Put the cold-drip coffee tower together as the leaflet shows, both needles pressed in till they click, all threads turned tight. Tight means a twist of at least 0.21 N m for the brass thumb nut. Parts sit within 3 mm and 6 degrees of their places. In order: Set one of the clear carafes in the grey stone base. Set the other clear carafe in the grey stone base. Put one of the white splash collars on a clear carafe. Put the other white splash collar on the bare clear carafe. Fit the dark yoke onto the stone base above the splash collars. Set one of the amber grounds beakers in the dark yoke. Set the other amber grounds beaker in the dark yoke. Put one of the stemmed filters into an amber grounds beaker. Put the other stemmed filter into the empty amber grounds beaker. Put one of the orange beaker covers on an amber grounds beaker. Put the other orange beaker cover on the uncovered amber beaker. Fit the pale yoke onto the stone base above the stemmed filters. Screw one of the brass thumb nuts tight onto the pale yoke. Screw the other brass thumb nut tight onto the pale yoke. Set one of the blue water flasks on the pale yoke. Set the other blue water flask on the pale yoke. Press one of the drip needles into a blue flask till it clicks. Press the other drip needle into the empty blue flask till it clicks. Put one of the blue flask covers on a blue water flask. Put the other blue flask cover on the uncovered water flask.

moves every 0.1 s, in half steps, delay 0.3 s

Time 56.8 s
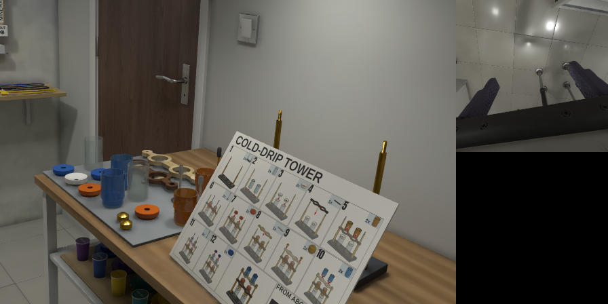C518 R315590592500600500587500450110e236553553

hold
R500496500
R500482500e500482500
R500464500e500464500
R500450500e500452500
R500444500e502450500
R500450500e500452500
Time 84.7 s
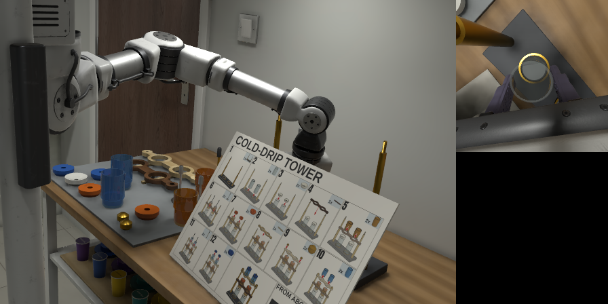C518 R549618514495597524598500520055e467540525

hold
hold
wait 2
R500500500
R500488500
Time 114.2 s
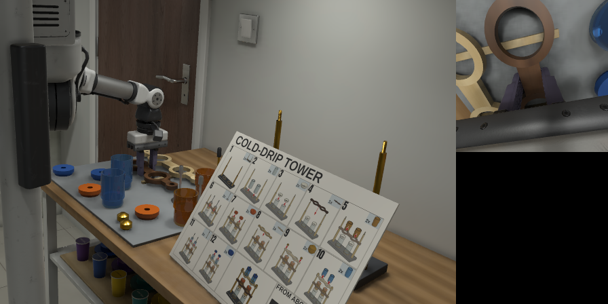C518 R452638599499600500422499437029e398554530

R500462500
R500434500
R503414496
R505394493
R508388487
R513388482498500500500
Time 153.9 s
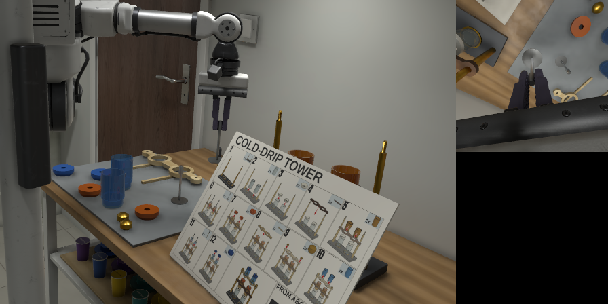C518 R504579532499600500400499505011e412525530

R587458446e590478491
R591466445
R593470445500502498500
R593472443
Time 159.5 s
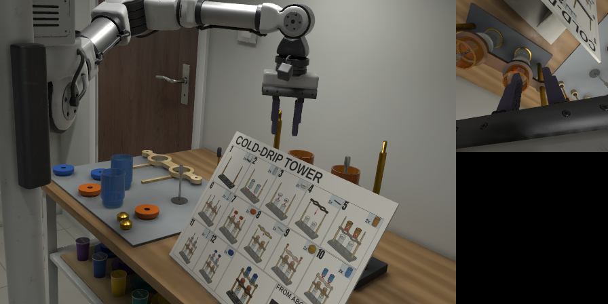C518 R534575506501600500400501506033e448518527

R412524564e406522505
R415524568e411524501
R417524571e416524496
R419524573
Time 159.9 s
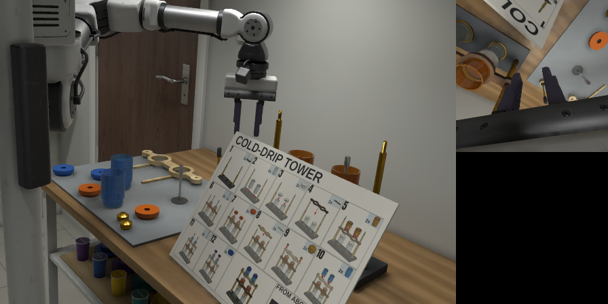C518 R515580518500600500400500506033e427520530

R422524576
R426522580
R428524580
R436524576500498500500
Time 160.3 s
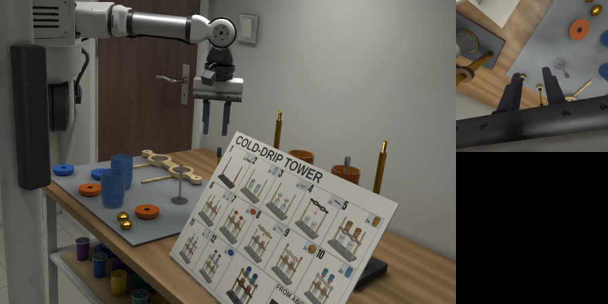C518 R498585533500600500400500506033e409525530

R448526565
R463540547
R478560529
R490566515
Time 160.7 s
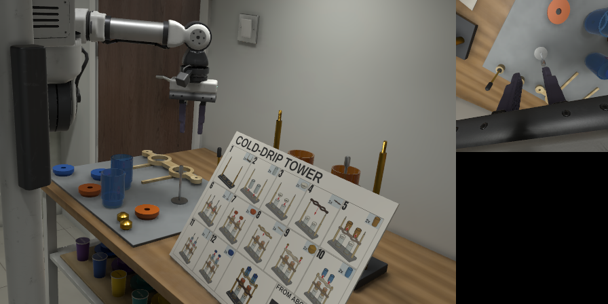C518 R484589549500600499400500505033e397530527

R497554506
R500532502
hold
R500502500
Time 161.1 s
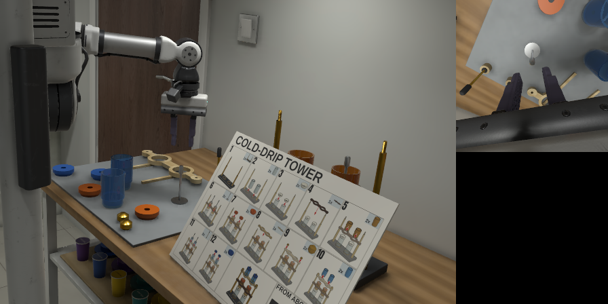C518 R480601555500600499400500505033e393535527

hold
hold
R500512500
R500528500502500500500
R502544500
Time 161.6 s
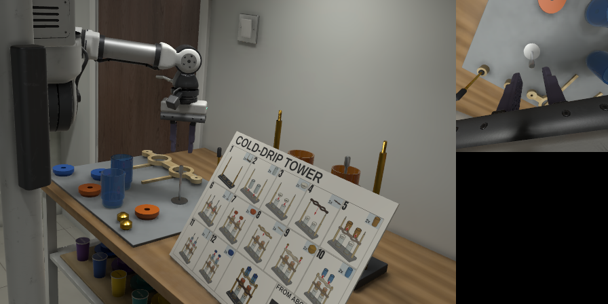C518 R480604555500600500400500505033e393537527

R502550500
R502548500
R500542500
R500532502e500524502
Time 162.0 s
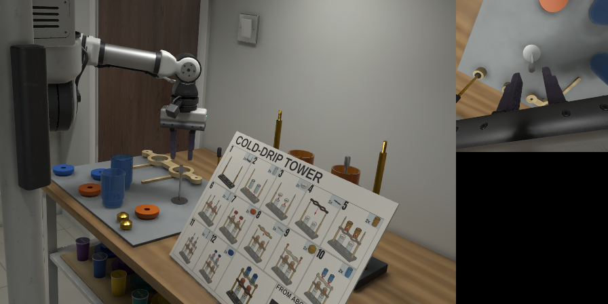C518 R480610555500600501400500505033e393539528

R500524500
R500512500
hold
hold
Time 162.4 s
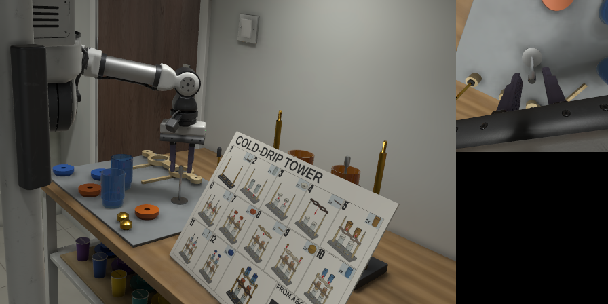C518 R480618555500600500400500505033e394544529

R500500500500500500474
hold
hold
hold
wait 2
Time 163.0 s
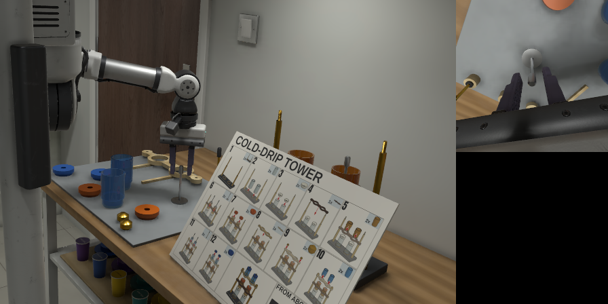C518 R480619555500600501400500505028e394545529

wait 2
R500482500
R500462500
R500436498
R501416496
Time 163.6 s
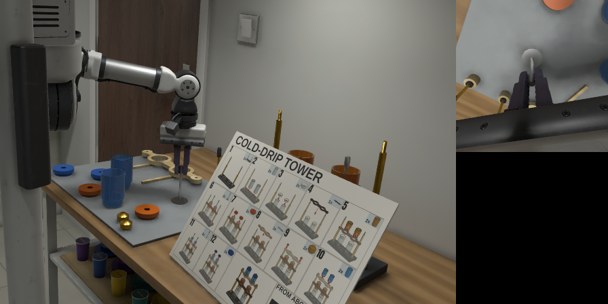C518 R480619555500600501400500505011e394545529

R505398491
R510392487
R515398478
R523410469
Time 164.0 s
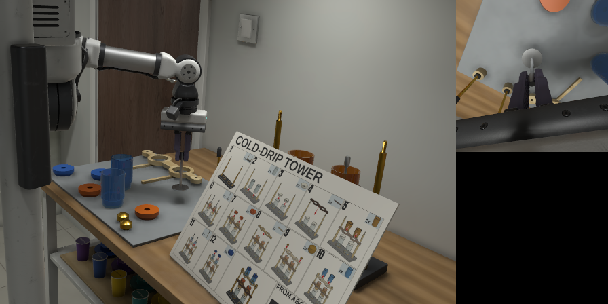C518 R480607555500600501400500505011e393539528

R533428454
R545440440
R557446429
R567446427
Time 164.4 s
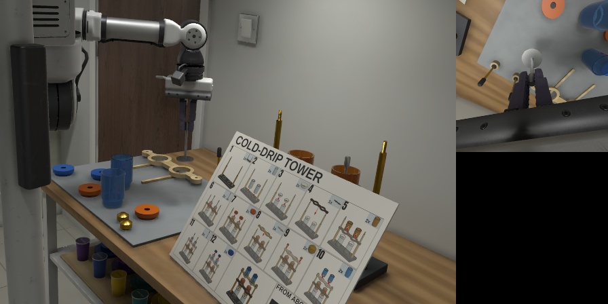C518 R483587550500600501400500505011e395528526

R573448430e566470508
R576448434e574474507
R581446441
R584446448
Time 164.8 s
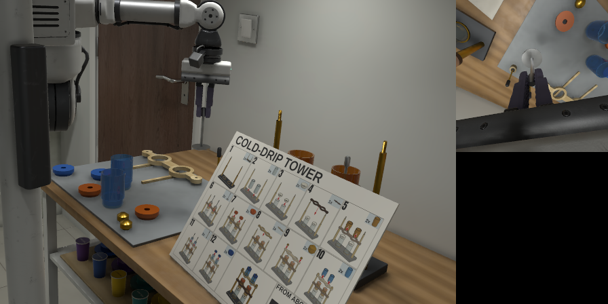C518 R494574537500600501400500505011e404520527

R590446452
R593446459e601496501
R596446466e605506499
R597450474
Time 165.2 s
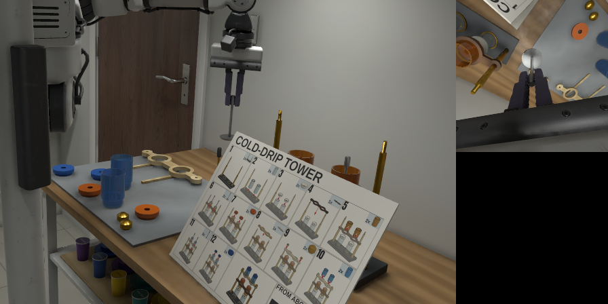C518 R511563524500600501400500505011e420514527

R594454479500500500500
R587462482
R572490488
R557524494
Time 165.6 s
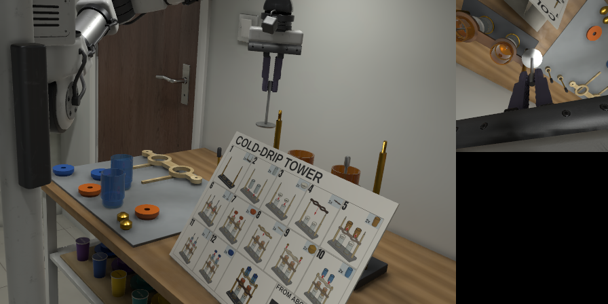C518 R530552517500600500400500505011e442512526

R536558499
R522576501
R508568499
R502548500
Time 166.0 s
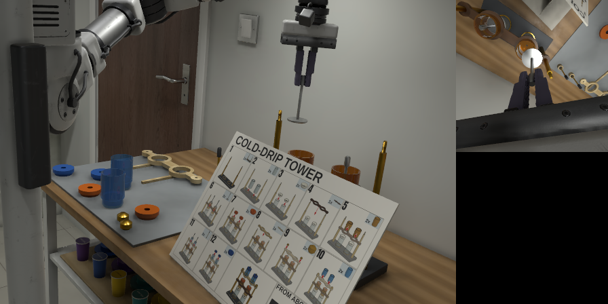C518 R546550513499600500400499505011e458511521

R500524500
hold
hold
hold
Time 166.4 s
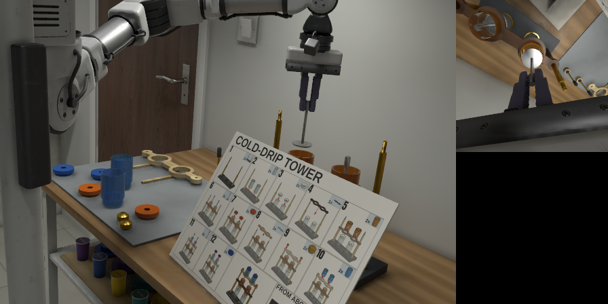C518 R549563513500600501400500505011e459517523

R500508500
R502518500
R502524502
R502524500
R500534500
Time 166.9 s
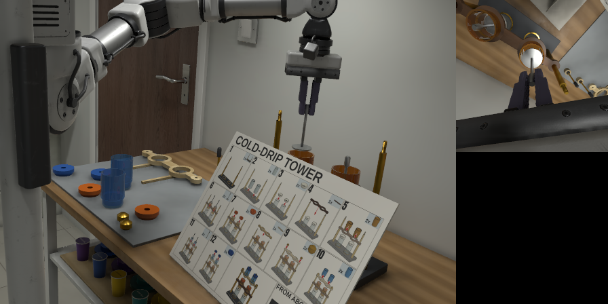C518 R549565513500600501400500505011e459518523

R498544500
R500550502
R500550502
R500546500
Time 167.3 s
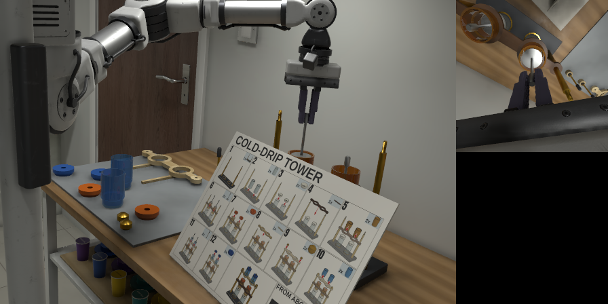C518 R549570513500600501400500505011e459520524

R500540500
R500532500
R500524500
hold
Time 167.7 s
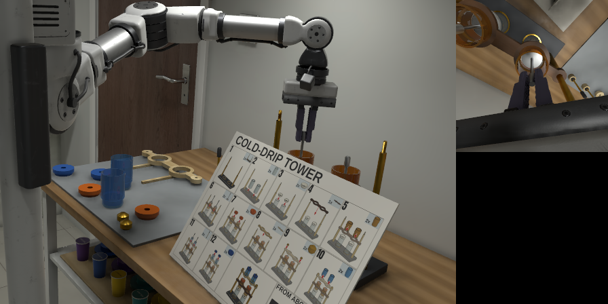C518 R549581514500600501400499505011e459525526

hold
R500502500498500500522
hold
hold
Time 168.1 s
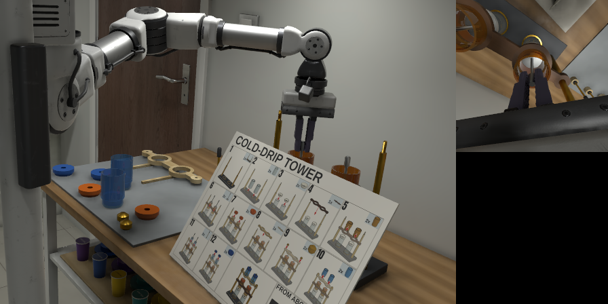C518 R549585514500600501400500505011e459527526

R500502500500500500500
hold
hold
R500498500
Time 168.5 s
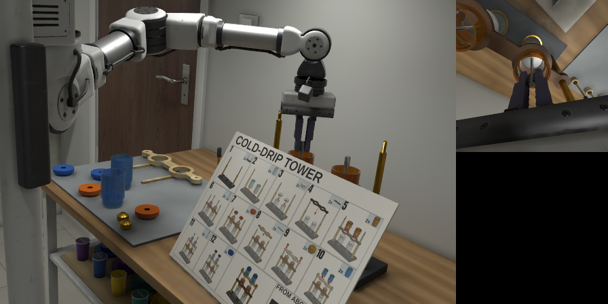C518 R549585514500600500400500505015e458527527

R500482500
R500464500500500500540
R494444499500502500540e495480495
R486436500500504500528e488478496
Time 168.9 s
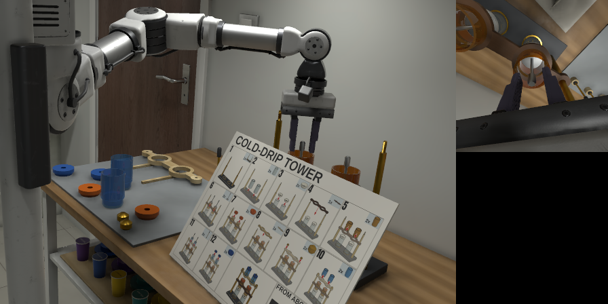C518 R549585514500600500400500505033e458527527

R469452506500504500500
R452478509500506500500
R425506513500506500500
R407524517500506500500
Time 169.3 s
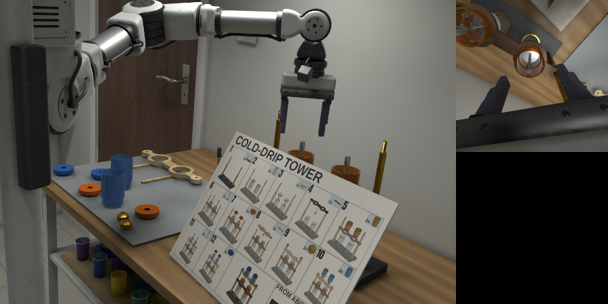C518 R547574514500600500400500507075e457523526

R394540519500508500500
R394550517500508502500
R394554517500508502500
R396554517500508502500
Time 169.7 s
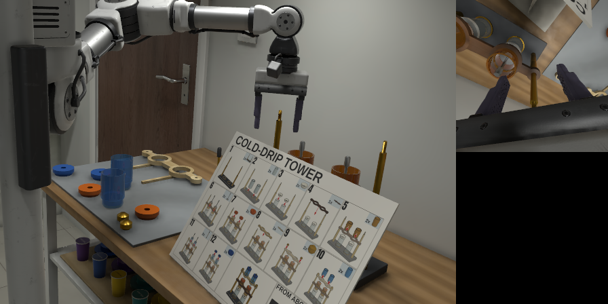C518 R531576517501600501401501511075e443522529

R396554519500508500500
R396554517498510500500
R396554517498510502500e395538487
R396554517500508502500
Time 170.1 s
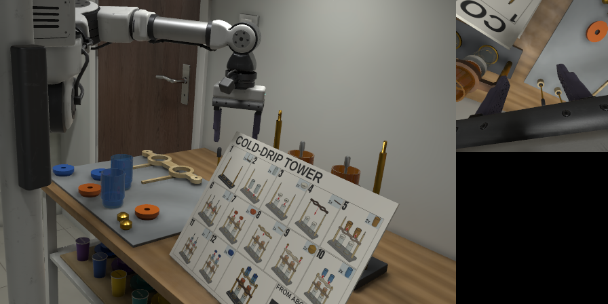C518 R509587521500600501401500517075e421527532

R396554517500508502500
R396556517500506500500
R402562518500506500500
R409570517500506500500
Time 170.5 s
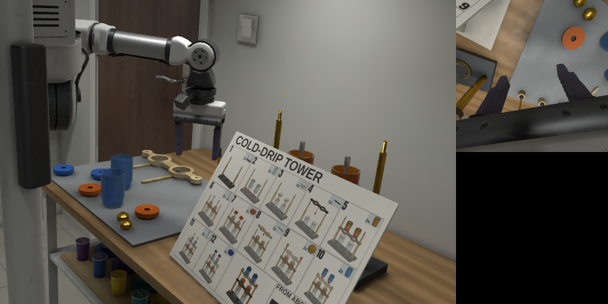C518 R488598525500600500403500523075e399534529

R423578513500508502500
R442580510
R467566505500504500500
R487548504
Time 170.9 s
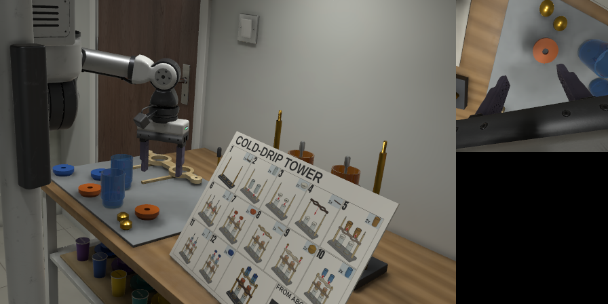C518 R468612528501600500404501528075e379540521

R498524502502502500500
R500508500
hold
hold
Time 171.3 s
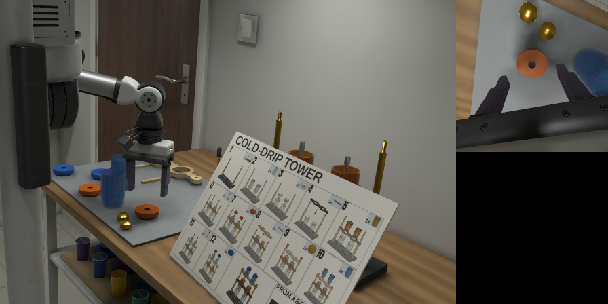C518 R462624529500600500405501531075e373547517

R500516500
R502534500
R502548500
R502550502498500500500
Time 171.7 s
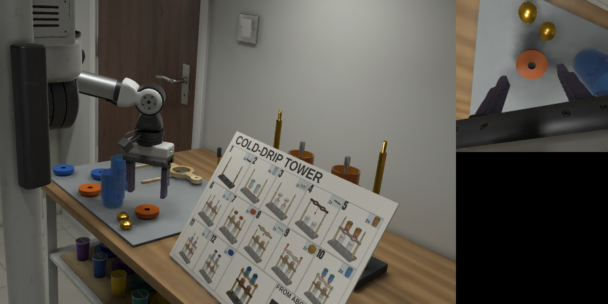C518 R462624529500600501405500531075e373547517

R500542500
R500530500
R500516500
hold
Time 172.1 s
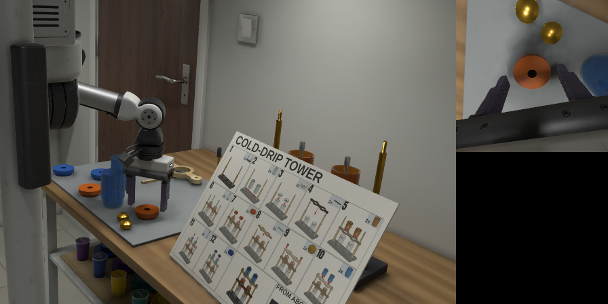C518 R462634530500600500405500531075e375552518

hold
R500498500500500500476
hold
R500500500
hold
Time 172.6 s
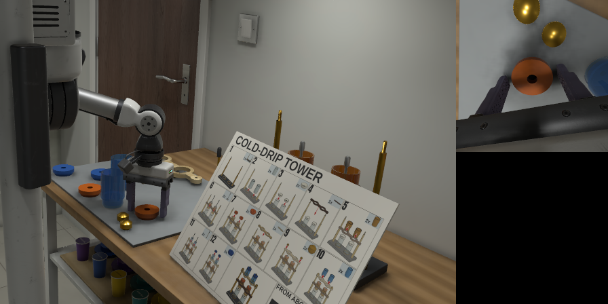C518 R462637530500600500405500531075e375554518

hold
hold
hold
hold
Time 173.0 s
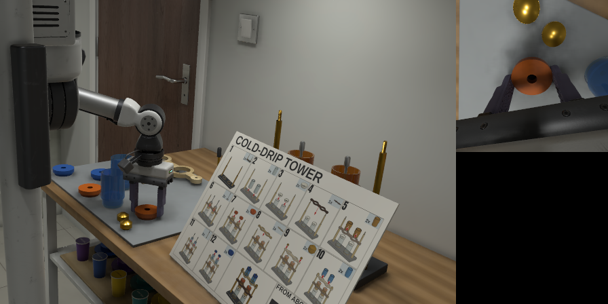C518 R462637530500600500405500531058e375554518

R500484500500500500490
R500464500
R500436498e492472497
R505414497e493462495
R508396497
R515390494500500502500
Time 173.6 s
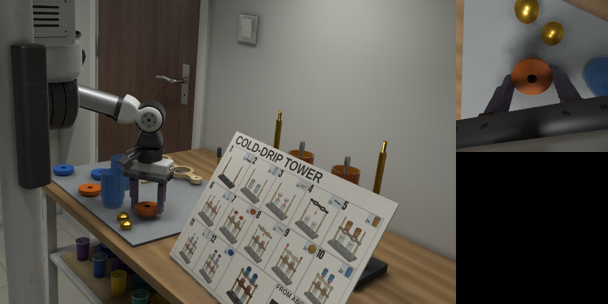C518 R462634530500600500405500531057e375552518

R524390491
R530392488
R538394487
R547398483
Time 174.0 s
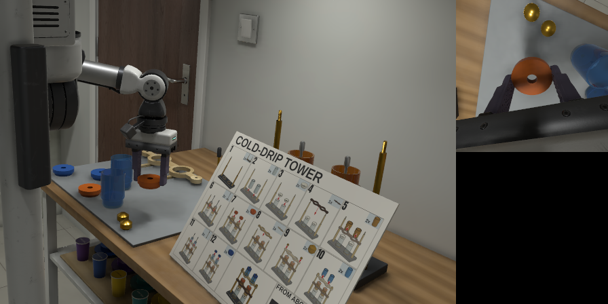C518 R464613529500600500405500531057e374542517

R560404478
R568412478e565456524
R576422475e575460525
R583430472e583460524
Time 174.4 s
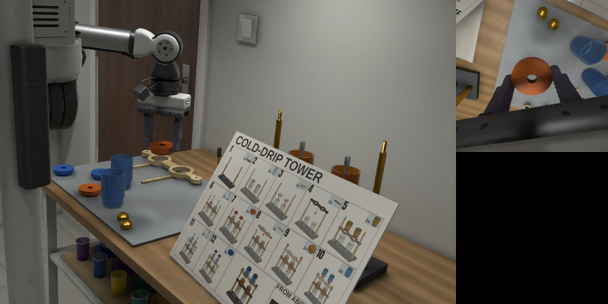C518 R471591526500600500405500531057e381530520

R592440467
R598450466
R602460464
R604468465e609494516
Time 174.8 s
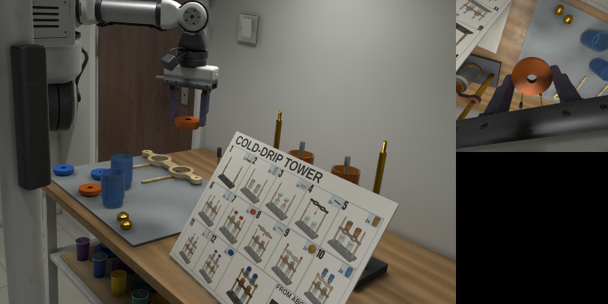C518 R487575521499600500405500531057e396521524

R606476465e614518519
R606484463
R606490463
R609494461
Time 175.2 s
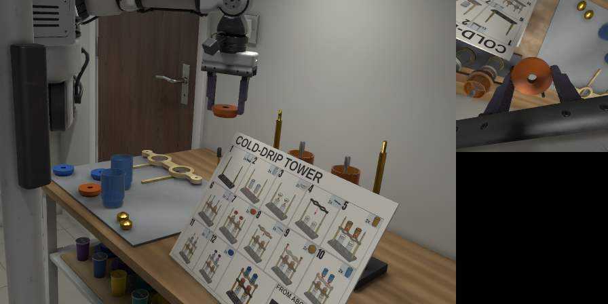C518 R507565513499600500405499531057e418515528

R608498463
R608500463
R608502463
R608504463
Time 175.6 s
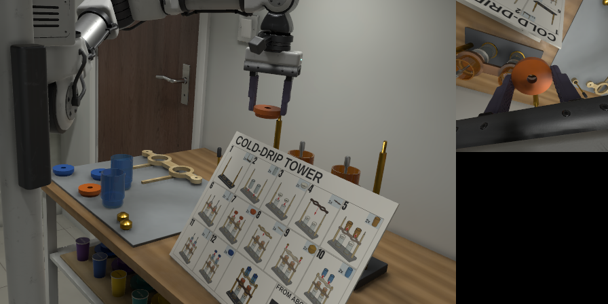C518 R530563505499600500405499531057e442515527

R604514467
R595526469
R572536478
R549540485
